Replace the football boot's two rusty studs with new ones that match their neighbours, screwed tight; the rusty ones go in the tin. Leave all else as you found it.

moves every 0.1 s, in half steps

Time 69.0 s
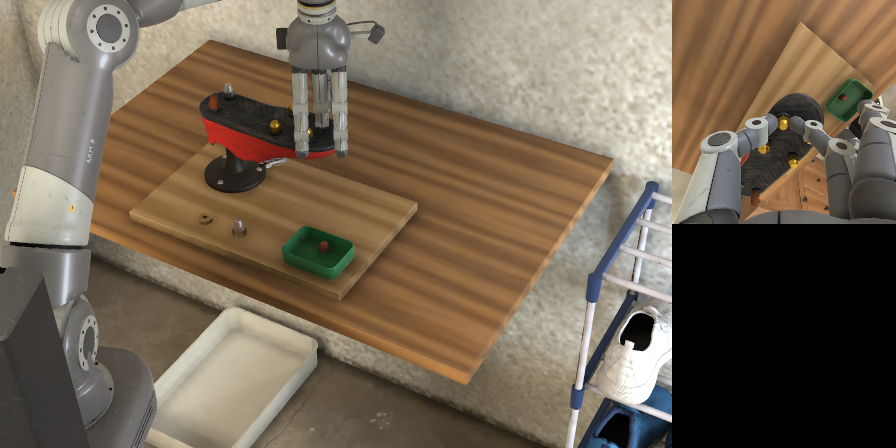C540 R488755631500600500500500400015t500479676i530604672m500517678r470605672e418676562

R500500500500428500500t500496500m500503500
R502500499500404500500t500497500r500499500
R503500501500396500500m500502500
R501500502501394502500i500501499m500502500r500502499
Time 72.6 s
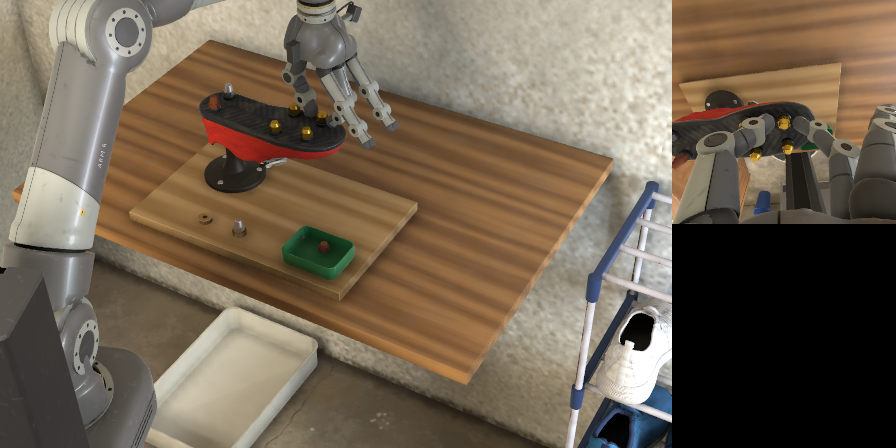C540 R488755631500600500582500442025t500475676i530619662m500523678r470621660e424673557

R503500501500398500500t500502500i500505495m500498500r500503497
R500500500502398499500t500505500m500495500
R498500501500398500500
R500498500500408500500t500505500m500495500r500504496
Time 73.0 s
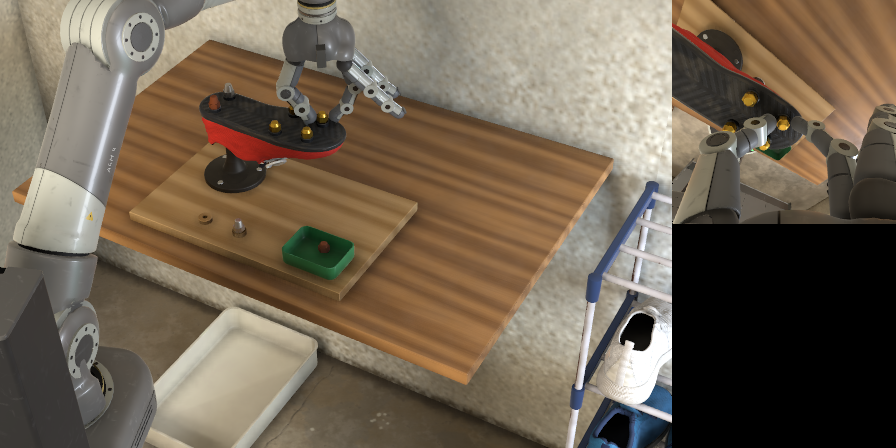C540 R488755632500600500598500518018t500478676i530619662m500519678r470620661e428672554

R501500502500426500500t500501499m500498499r500504496
R502500499500472500500t500506497i500503497m500490496r500502498
R502500499500530500500t500512495i500499501m500483492r500498501
R499500498500572500500t500517493i500496503m500477489r500495504
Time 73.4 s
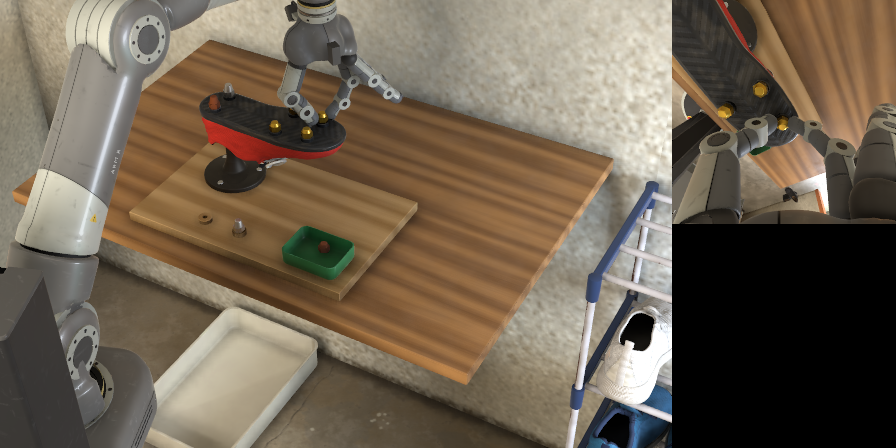C540 R488755632500600500593500538012t500479675i530618663m500515676r470618663e429672553

R499498498500594500500t500519492i500494504m500475488r500494504
R499498498500602500500i500494504m500474487r500496503
R499498498500604500500t500519492i500497502r500498502
R499498498500604500500t500518493m500474488
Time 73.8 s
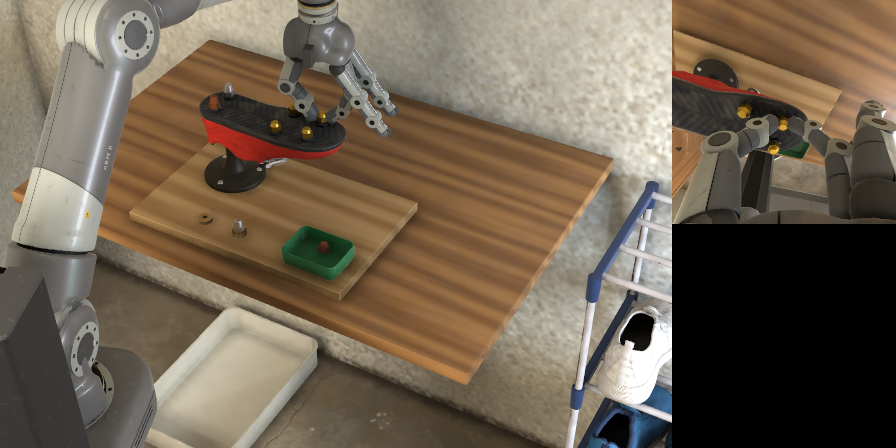C540 R488755632500600500593500464011t500481675i530606672m500514676r470609670e425673556

R499498498500604500500i500502498r500499500
R497498499500604500500t500517493m500475488r500498501
R497498499500606500500t500516493i500503498r500496502
R497498499500598500500t500509497i500503498m500486495r500498501
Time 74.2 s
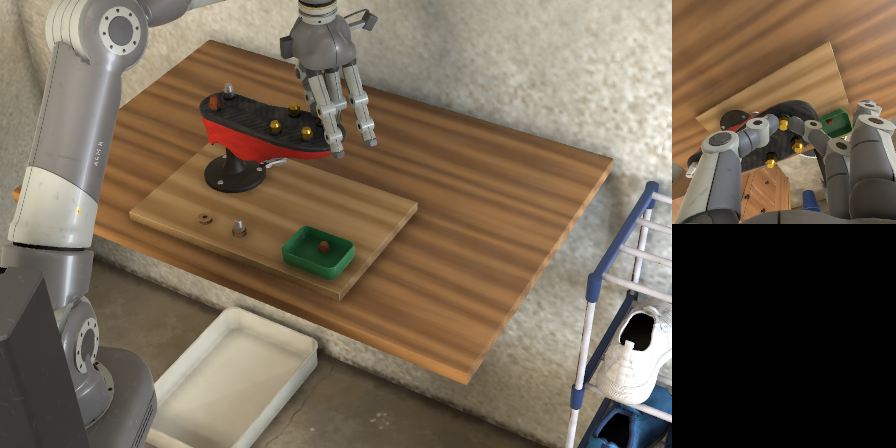C540 R488755631500600500538500407011t500481675i530603673m500515677r470606671e421675560

R496500499500582500500t500501500i500502499m500498500r500501499
R496500501500546500500t500499500m500501500
R498500501500486500500t500498500m500502500
R498500501500436500500t500496499m500503499
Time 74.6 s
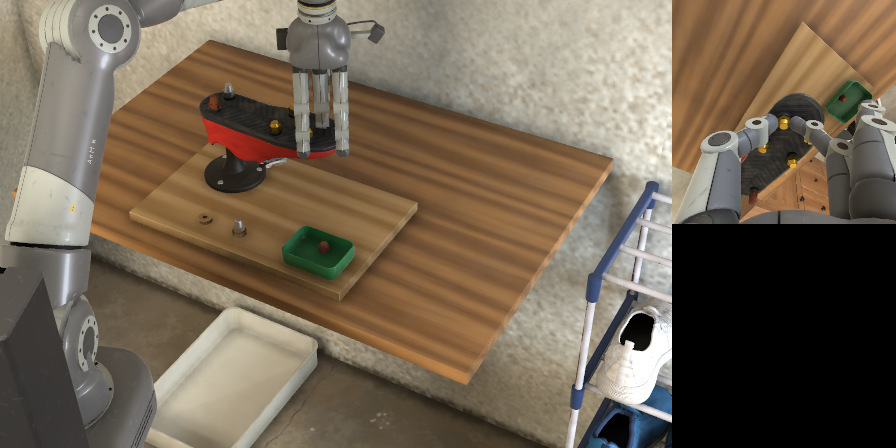C540 R488755631500600500508500400015t500479675i530604673m500518677r470607670e419675561

R500500500500408500500r500501500
R503500501500396500500t500498500i500502499m500502500r500502499
R503500501500396500500m500502500
R502498499500396500500
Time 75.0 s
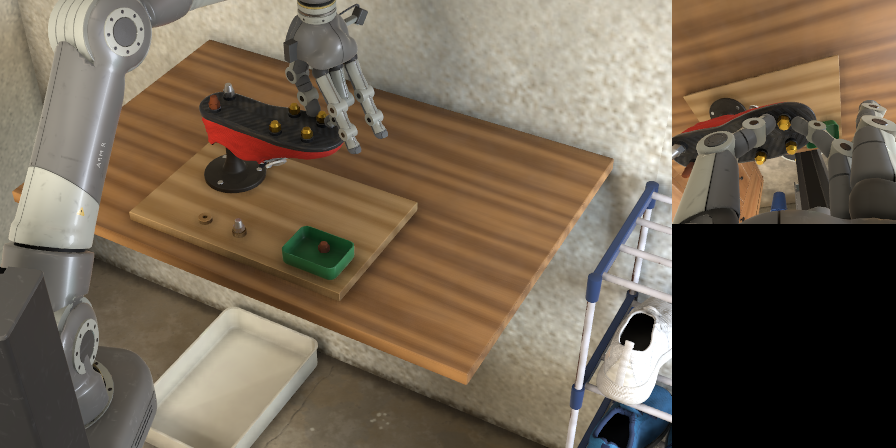C540 R488755632500600500574500433021t500476675i530605672m500520677r470609669e423674558

R500498500500396500500i500509494r500507495
R500500500500398500500t500503501i500520485m500498501r500516488
R501500502501398502500
R500500500501400502500t500504500m500497501
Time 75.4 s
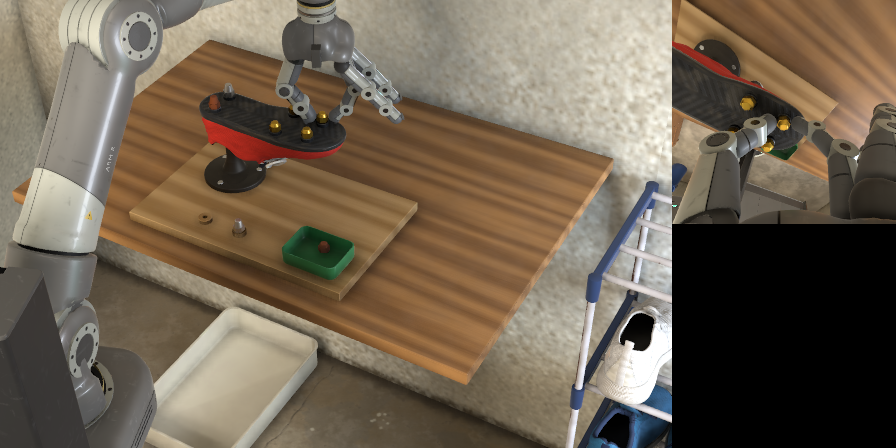C540 R488755632500600500600500506019t500478676i530620661m500520678r470622659e428672554

R500500500500414500500t500501500m500496500
R500500500500440500500t500506498i500499501m500492497r500501499
R502500499500498500500t500513495i500494505m500482492r500497502
R502500499500550500500t500517493i500493506m500479490r500493506
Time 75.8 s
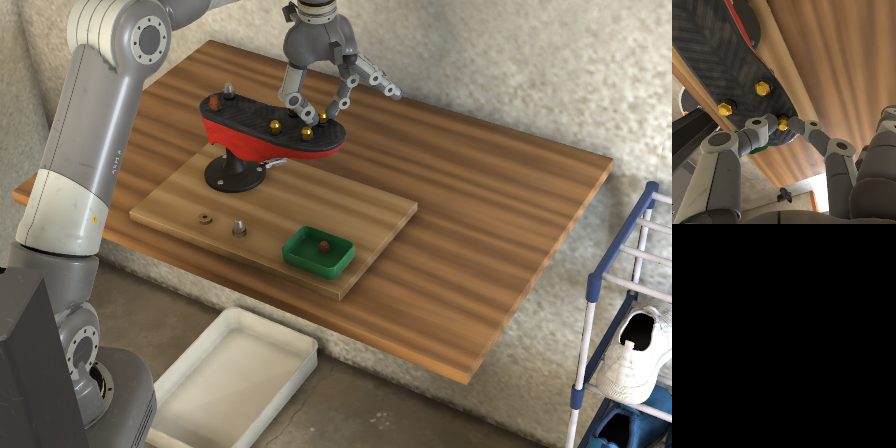C540 R488755632500600500590500544012t500480676i530622659m500515677r470621661e430672553

R500500500500582500500i500492506m500481491r500492507
R501498497500598500500t500516494i500492506m500479491r500494505
R499498498500602500500i500492506r500495504
R499498498500604500500i500492505r500496503
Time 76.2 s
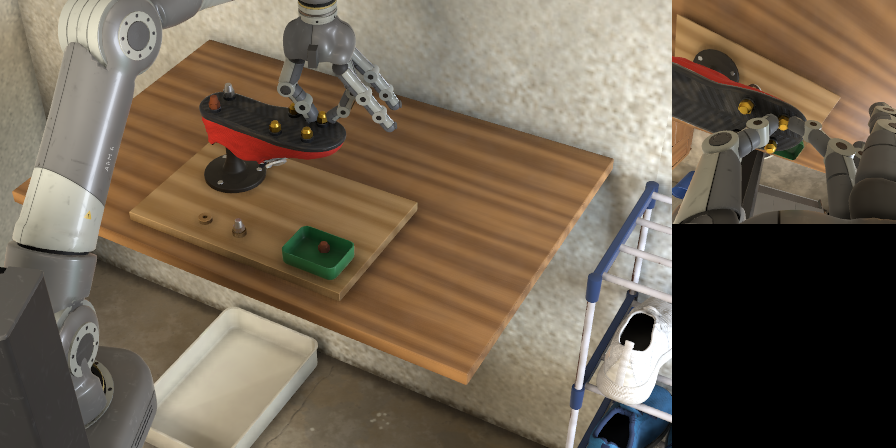C540 R488755632500600500597500475011t500481675i530612667m500515677r470612668e426673556

R499498498500604500500i500492505r500497502
R499500498500604500500t500514494i500492505m500480491
R497498499500604500500i500492505m500481492
R497498499500604500500t500511496i500495503m500484494r500499500
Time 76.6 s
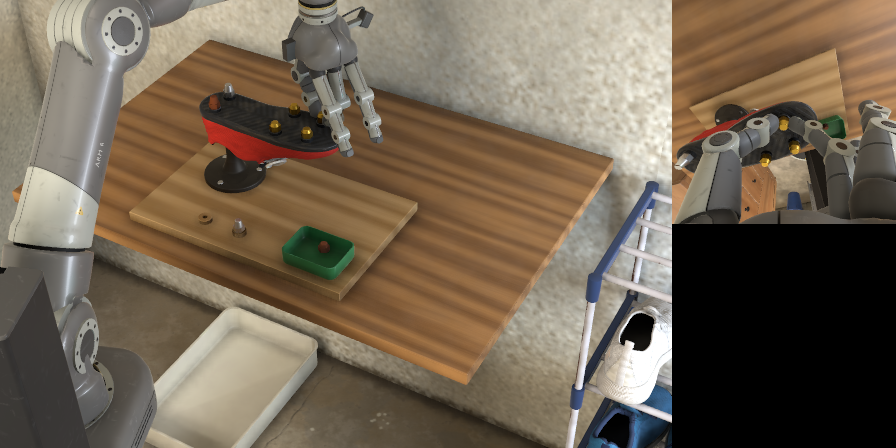C540 R488755631500600500549500413011t500481675i530603673m500515677r470608670e422674559

R497500499500592500500t500505498i500501499m500493497
R496500499500574500500t500499500i500505497m500500499r500501500
R498498501500522500500t500498500m500501500r500501500
R498500501500464500500t500497500m500502500
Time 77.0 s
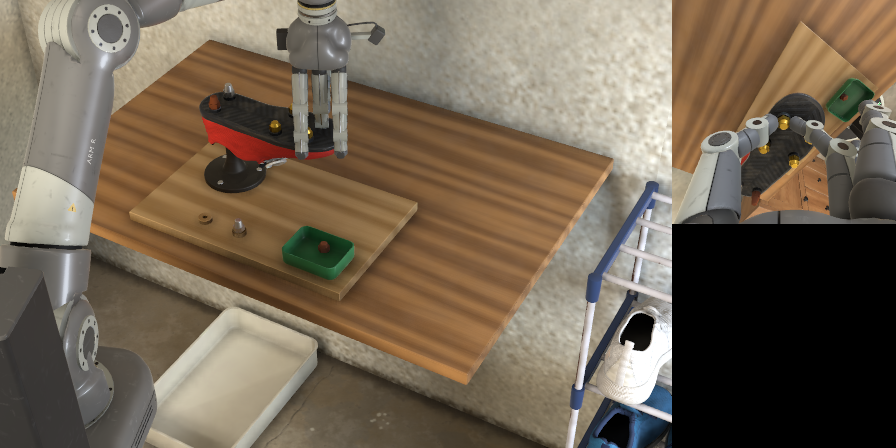C540 R488755631500600500502500400015t500480676i530605672m500517677r470609670e419675561

R500500500500424500500t500496500m500503500
R500500500500402500500
R503500501500394500500
R503500501500394500500
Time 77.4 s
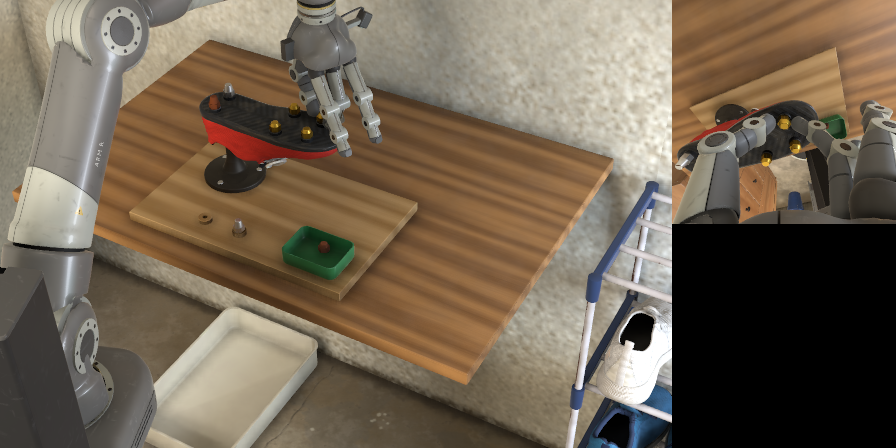C540 R488755631500600500565500424021t500476676i530605671m500520677r470608670e423674558

R500498500500396500500i500504498r500503498
R500498500500398500500i500516488m500501501r500511492
R500500500500398500500t500504500i500518486m500497501r500516487
R501500502500398500500
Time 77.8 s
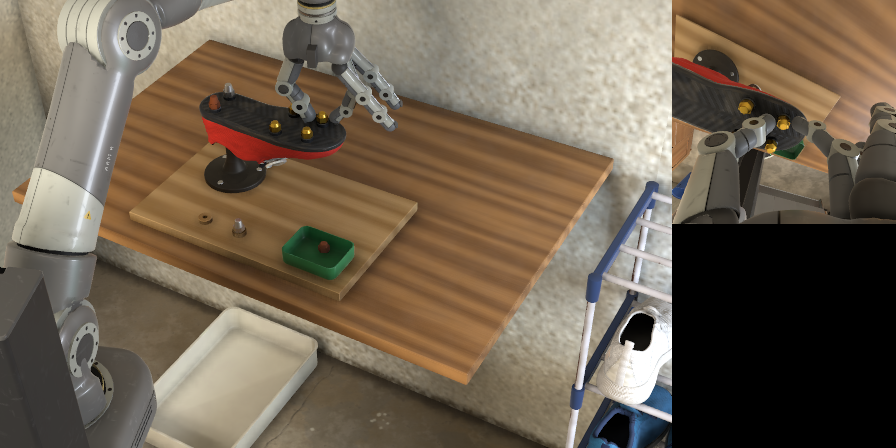C540 R488755632500600500600500494021t500476676i530618662m500521678r470617664e427672555

R500500500500406500500t500504500m500495500
R500498500500420500500t500501500m500499500
Rt500507497i500497503m500488495r500502498
R502500499500520500500t500514494i500493506m500478490r500498502
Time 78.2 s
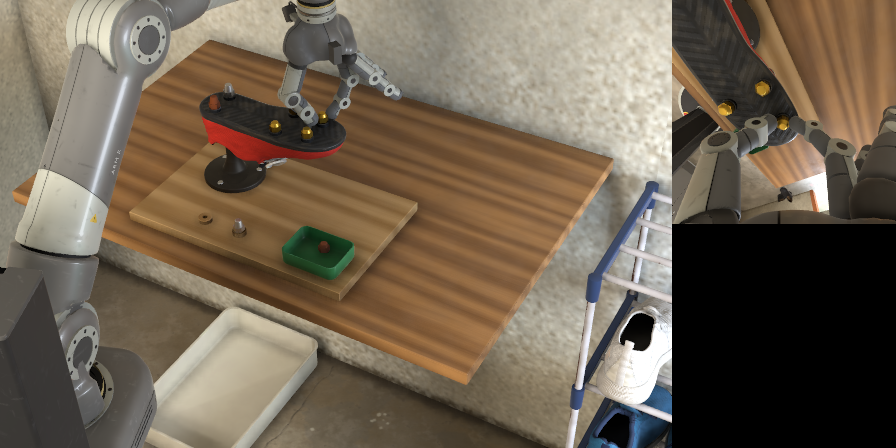C540 R488755632500600500588500548014t500479676i530624657m500516677r470621660e430672553

R500502500500566500500t500517493i500493506m500476488r500494505
R500500500500592500500i500492506m500478489r500492506
R499500498500602500500t500516494i500492506r500492506
R499500498500602500500i500492506m500478490r500494504
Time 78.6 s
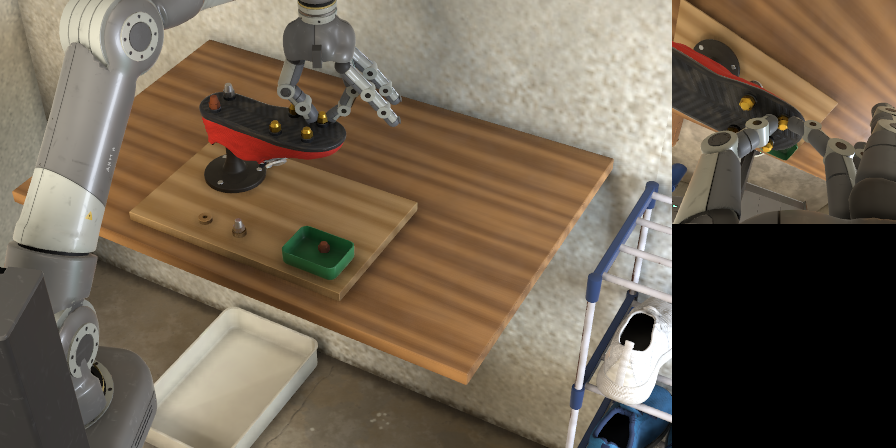C540 R488755632500600500599500486011t500480675i530615665m500514677r470613667e427672555

R497500499500602500500i500492505r500494504
R497500499500604500500i500492505r500494504
R497500499500604500500t500514494i500493504m500478490r500494504
R498500501500604500500i500493504m500479491r500496502
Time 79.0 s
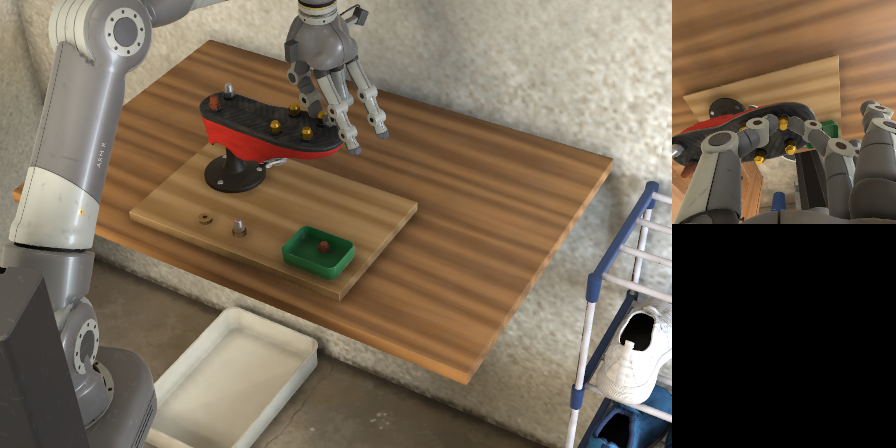C540 R488755631500600500559500419011t500481675i530605672m500515677r470606671e422674558

R498500501500602500500t500509497i500497502m500486495r500499500
R496500501500588500500t500502499i500502499m500496499r500502499
R496500501500564500500t500499500i500504497m500501500r500503498
R498500501500532500500t500498500m500502500r500502499
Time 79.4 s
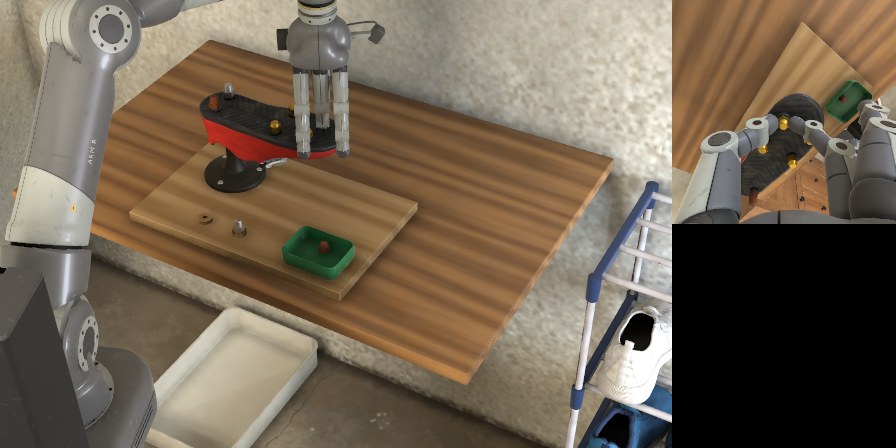C540 R488755631500600500502500400013t500480675i530603673m500516678r470606671e419676562

Rt500496500m500502499
Rm500502499
Rt500498500i500501500
R500500500500492500500
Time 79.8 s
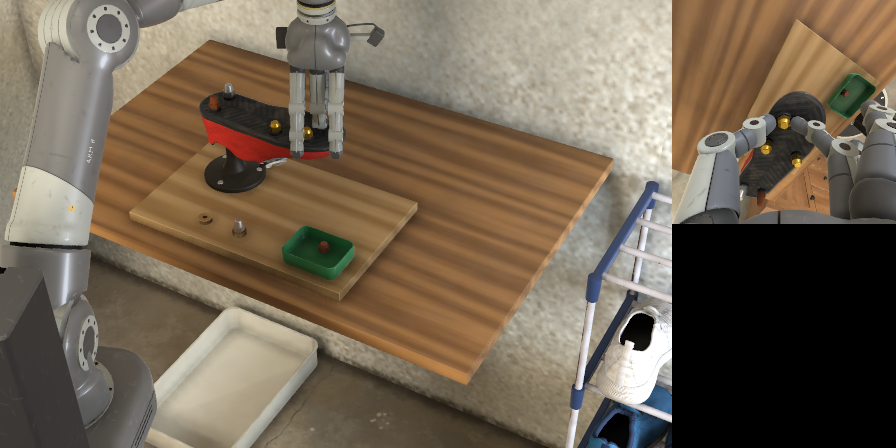C540 R487755631500600500494500400020t500477675i530606670m500519677r470607671e418676562

R502500499500466500500i500503498m500502500r500503498
R502500499500436500500t500499500i500510493m500503501r500510493
R502498499500412500500i500514490r500511492
R500498500502398499500t500498501i500512491m500502501r500509493
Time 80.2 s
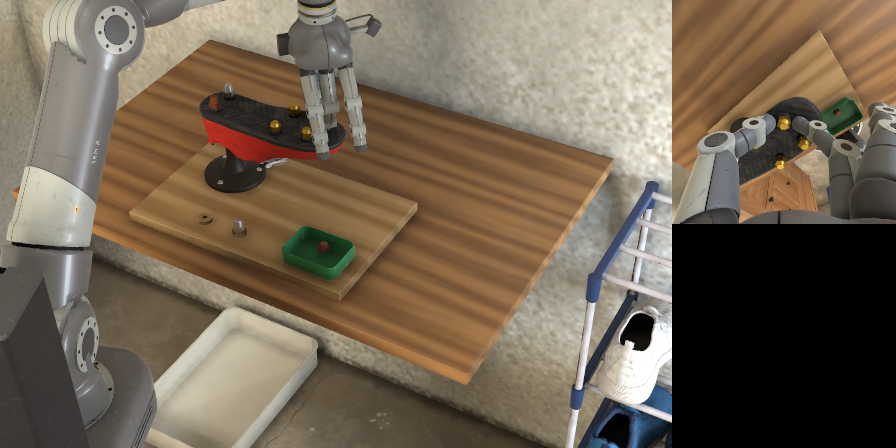C540 R488755631500600500528500404022t500476675i530612666m500521677r470613666e421675560

R500500500500394500500i500508493r500505495
R500500500500396500500i500505496r500508493
R501500502500398500500r500509492
R501500502500398500500t500504500i500502499m500496500r500507494
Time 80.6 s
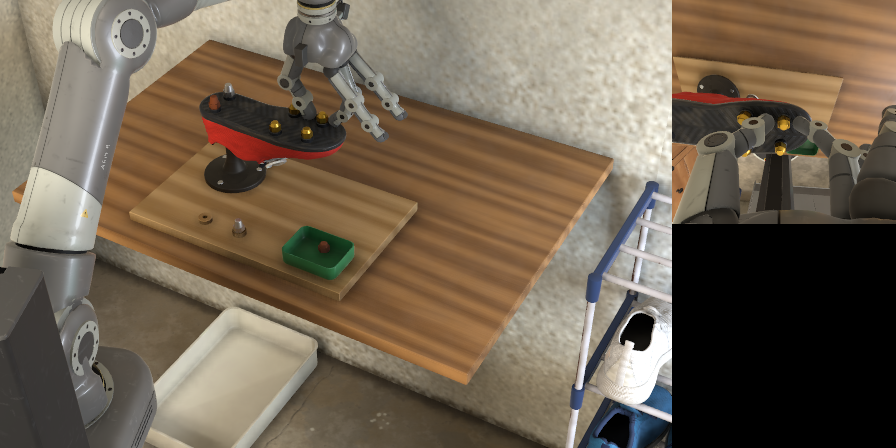C540 R488755631500600500593499463025t500475676i530624657m500523678r470621661e425673556

R501500502501398502500t500505500m500495500r500504496
R500500500501400502500t500506500m500495500
R500498500500412500500t500501500m500499500
R500498500500432500500t500505498i500500499m500493497r500502498
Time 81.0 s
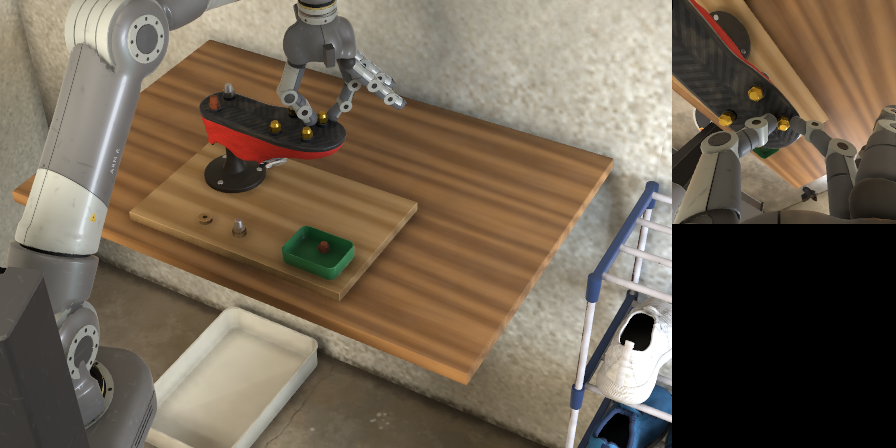C540 R488755632500600500593500536017t500478676i530623658m500518678r470621660e430672553

R502500499500484500500t500511495i500497503m500485493r500499501
R502500499500540500500t500516493i500493506m500478490r500495504
R500500500500578500500t500516493i500492506m500479490r500493506
R499498498500596500500t500517493i500492506m500476489r500492506
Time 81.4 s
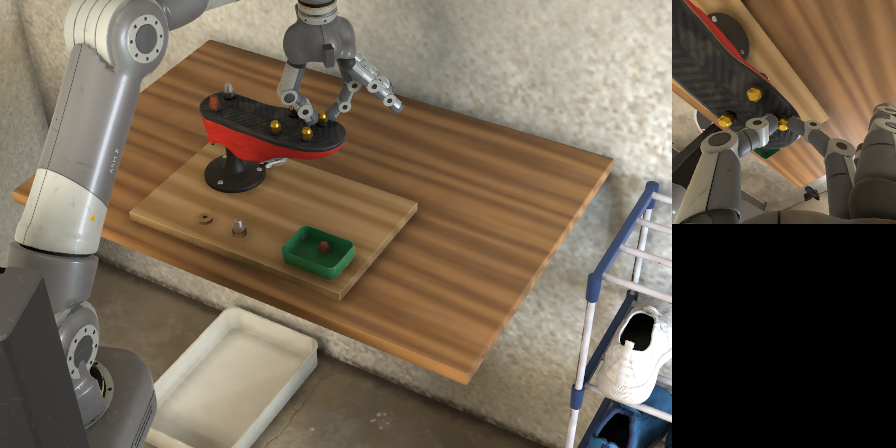C540 R488755632500600500598500518011t500480675i530616664m500514676r470616664e429672554

R499498498500602500500t500518493i500493505m500475489r500493505
R499498498500604500500i500493505m500475488
R499498498500604500500i500494504r500499501
R497500499500602500500t500516493i500497502m500477489
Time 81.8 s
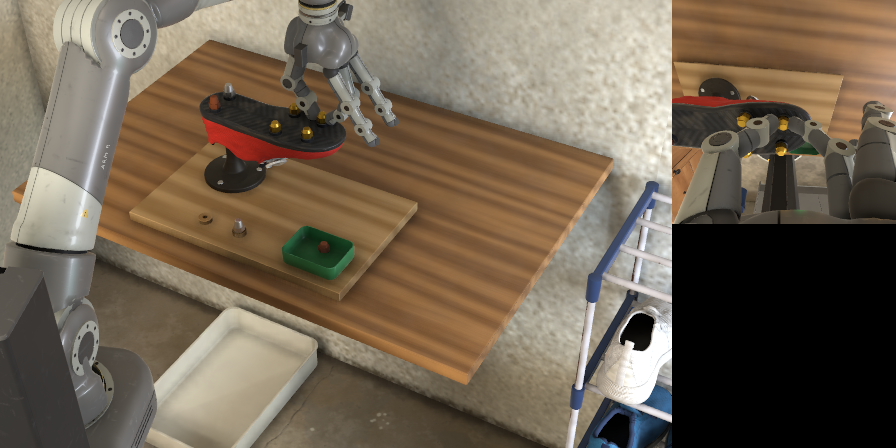C540 R488755631500600500582500442010t500481675i530607671m500515676r470607671e424673557

R497498499500604500500t500514494m500480491r500501499
R497498499500606500500t500513495i500499500m500481492
R496500499500596500500t500506498m500490497
R496500501500580500500t500499500i500501500m500499500
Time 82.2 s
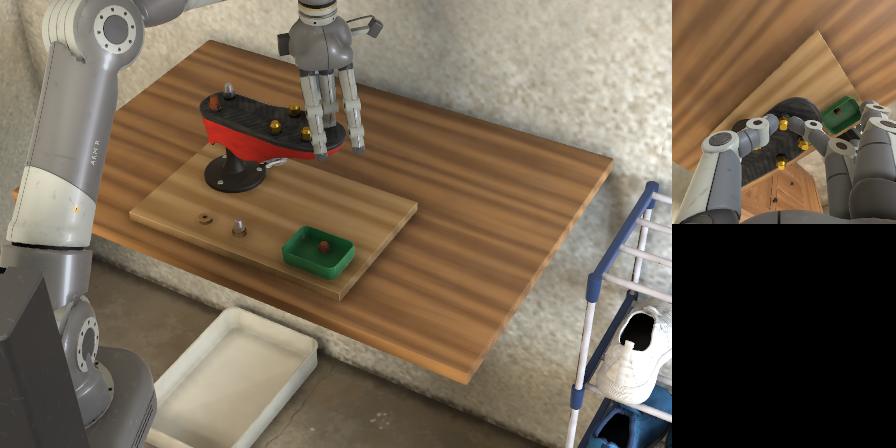C540 R488755631500600500525500403011t500481675i530605672m500515677r470607670e420675560

R498500501500534500500t500498500m500501500
R498500501500474500500t500498500m500502500r500500501
R500500500500428500500t500497500m500502499
R501500502500404500500m500502499
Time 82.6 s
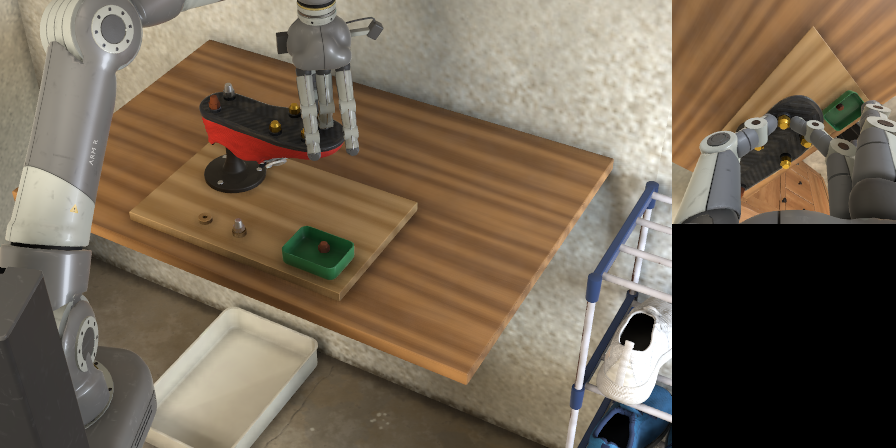C540 R488755631500600500526500404017t500478676i530607671m500518677r470608670e420675560

R503500501500396500500
R502500499500396500500
R500498500500396500500
R500500500500396500500t500499500i500507495m500501501r500507495
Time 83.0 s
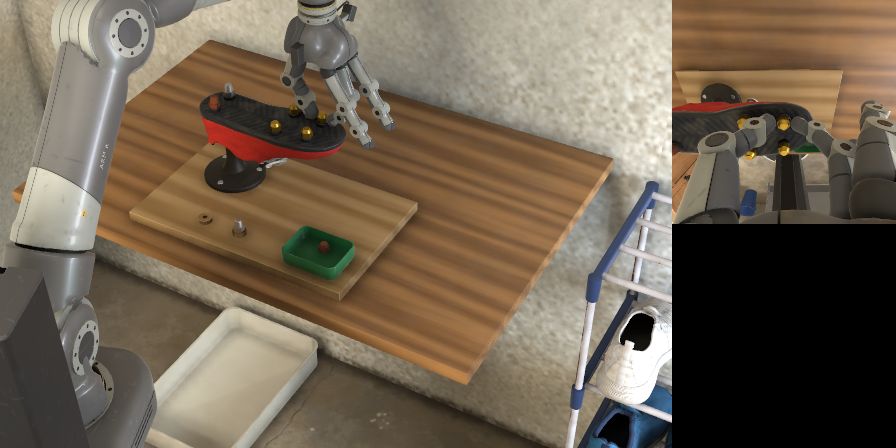C540 R488755631500600500588500452020t500476676i530607671m500520676r470606672e425673556

R501500502500398500500t500504500i500518486m500499501r500519485
R501500502500398500500m500498501
R500498500500402500500t500504500m500497501
R500498500500416500500t500499500m500497501
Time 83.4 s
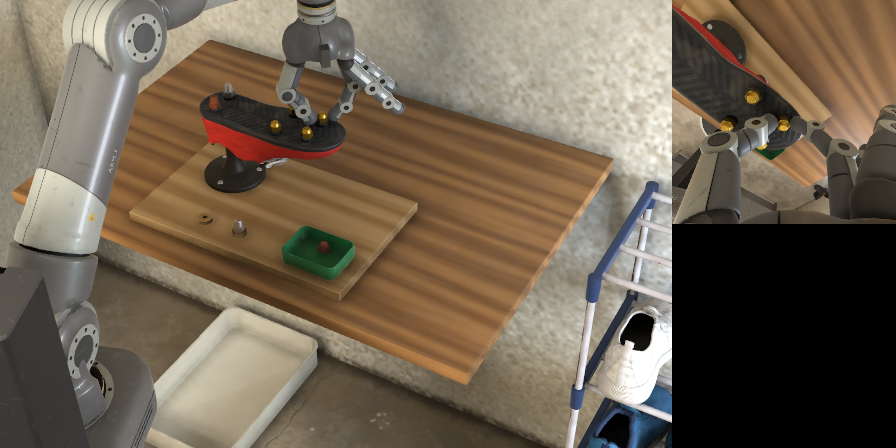C540 R488755632500600500596500528017t500479676i530623658m500518678r470620661e429672553

R502500499500450500500t500504498i500500499m500495498r500503497
R502500499500508500500t500511496i500496503m500486494r500499501
R500500500500558500500t500517493i500493506m500478489r500495504
R500500500500588500500t500517493i500492506m500478489r500493505
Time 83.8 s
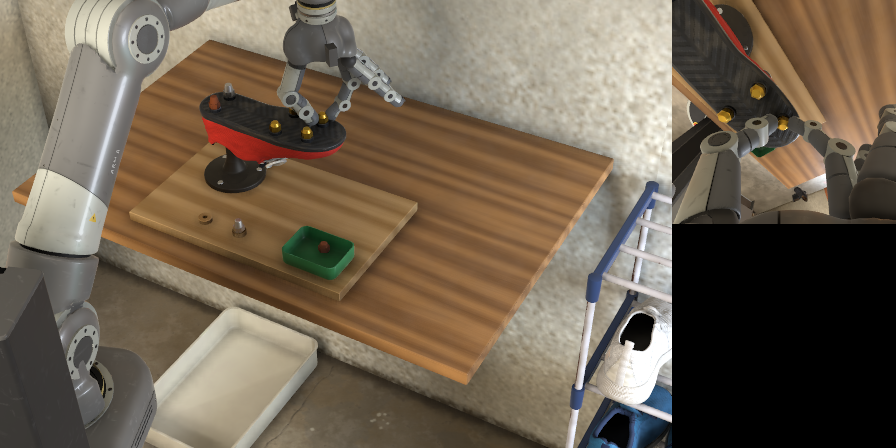C540 R488755632500600500596500529011t500480675i530621660m500515677r470619662e429672553

R499500498500600500500t500517493i500492506m500477489r500492506
R499498498500602500500i500492506r500492506
R499498498500604500500t500517493i500492505r500492505
R499498498500604500500i500492505r500495503
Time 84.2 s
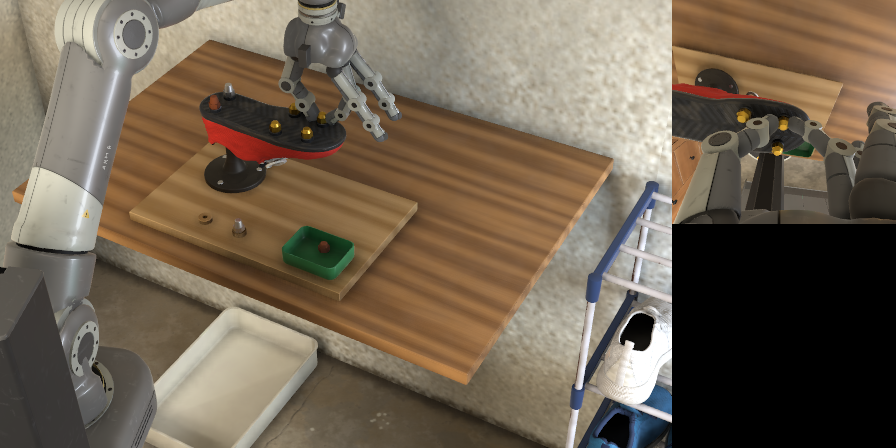C540 R488755631500600500588500453011t500481675i530610668m500515676r470609670e425673556

R497498499500604500500t500516494i500492505m500478490
R497498499500604500500i500492505r500495503
R497498499500604500500t500512496i500495503m500483493r500496502
R498498501500590500500t500504499i500501499m500494498r500499500
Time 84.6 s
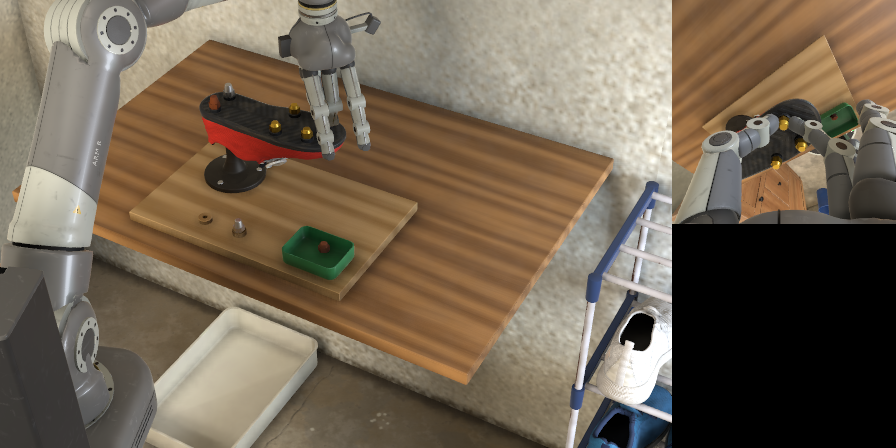C540 R488755631500600500536500407011t500481675i530602673m500515677r470604672e420675560

R496500501500566500500t500499500i500505497m500501500r500503498
R498500501500510500500t500498500m500501500
R498500501500454500500t500496499m500502499
R502500499500418500500m500502499
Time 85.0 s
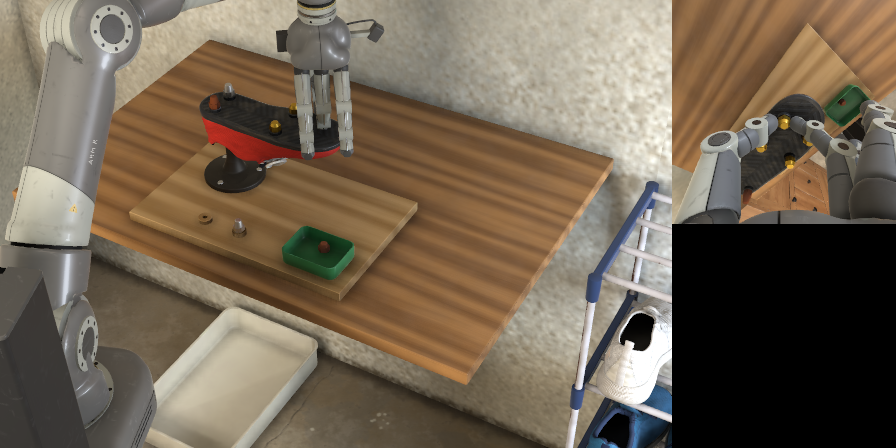C540 R488755631500600500509500400015t500479675i530605671m500518677r470606671e420675561

R502500499500398500500t500498500
R502500499500394500500
R500500500500396500500
R501498502500396500500t500499500i500506496m500501500r500506497
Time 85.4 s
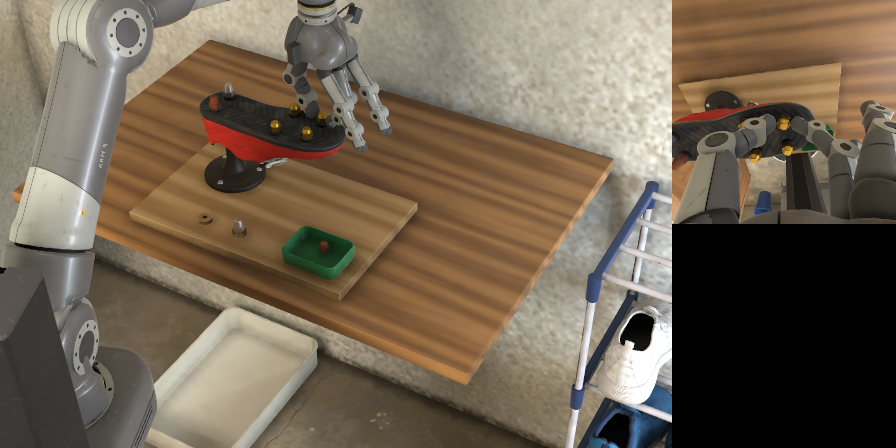C540 R488755631500600500582500442020t500477675i530606671m500520677r470606671e424673557

R501500502500398500500t500501501i500519486m500501502r500519486
R500500500501398502500t500503501m500498502
R500500500501398502500m500497501
R500498500500408500500t500502500m500498500
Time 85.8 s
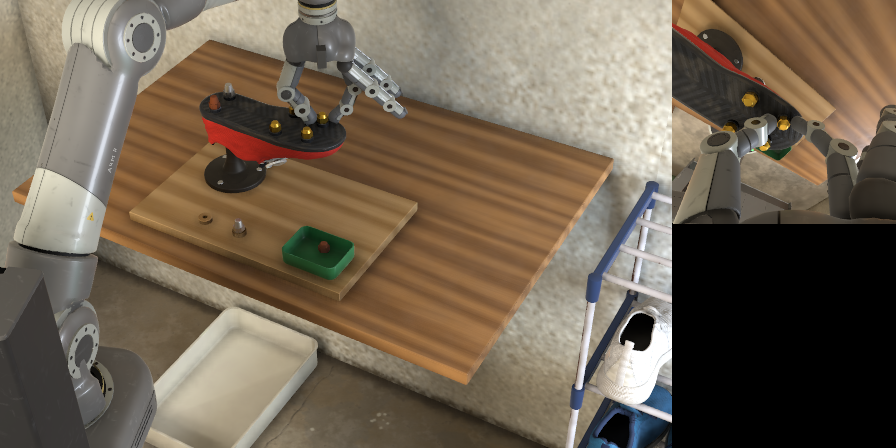C540 R488755632500600500598500518018t500478676i530624658m500519678r470624658e429672554

R500498500500424500500t500507497i500498501m500490496r500499500
R502500499500472500500t500513495i500494505m500481492r500495504
R502500499500532500500t500515494i500493506m500478490r500493506
R502500499500572500500i500492506m500481491r500492506
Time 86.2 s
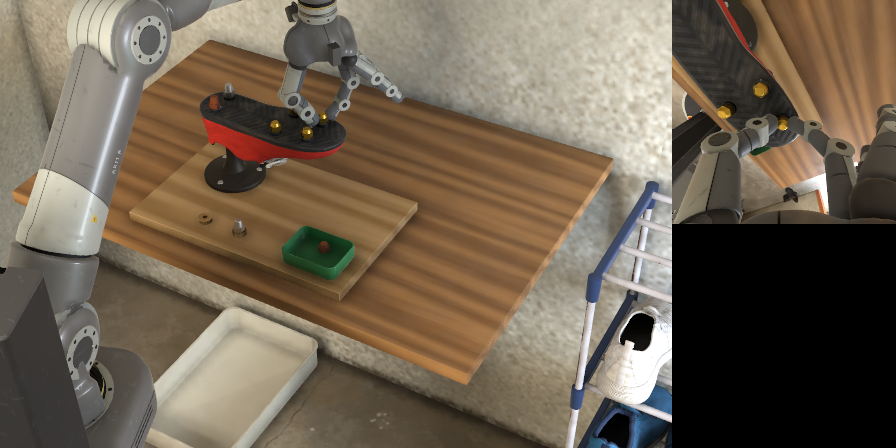C540 R488755632500600500593500538011t500480675i530619661m500515677r470620661e430672553

R500500500500592500500t500515494i500492506m500480491r500492506
R499498498500600500500t500514495i500492506m500482493r500492506
R499498498500602500500i500492505m500481492r500492505
R499500498500594500500t500507497i500498501m500490496r500498501
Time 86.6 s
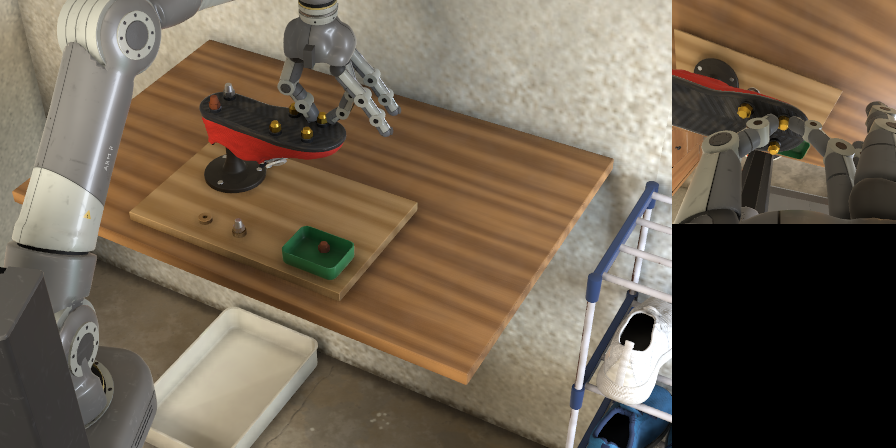C540 R488755632500600500594500465011t500481675i530609669m500515677r470610668e426673556

R499500498500580500500t500499500i500504497m500499500r500504497
R497500499500554500500t500498500i500506496m500501500
R498500501500524500500t500497500m500502500
Rt500496500m500503499
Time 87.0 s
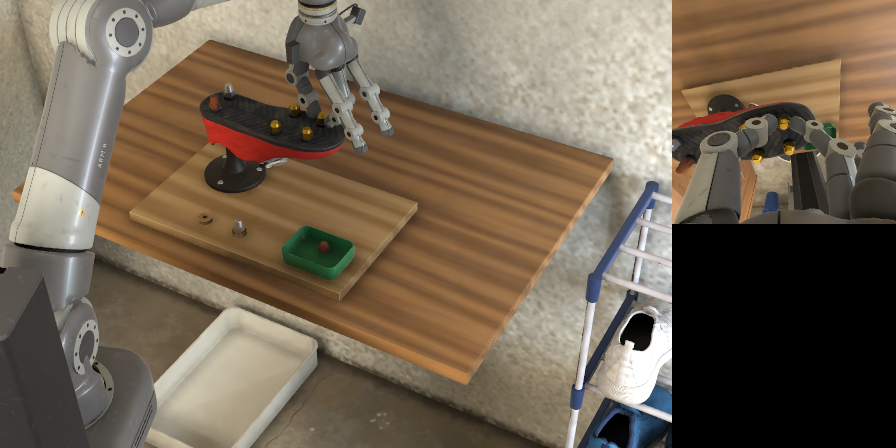C540 R488755631500600500571500429016t500479676i530613666m500518678r470613666e423673558

hold
Rt500499500
R500500500500484500500i500502498m500502500r500502498
R500500500500458500500t500499500i500507495m500502501r500507495
